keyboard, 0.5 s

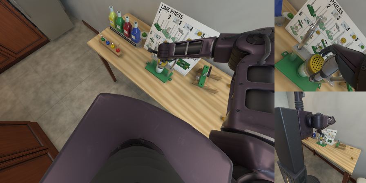R 170 510 384, 0 100 0, 59 0 81, 72, tips 13 -4 104, 20 81 105, 5 81 105, -8 34 52, -18 33 47. Base. Camera 641, 0 95 31, 100 0 0

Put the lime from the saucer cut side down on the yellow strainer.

> r20 x1 ring 0 -1 3 little 1 -1 3
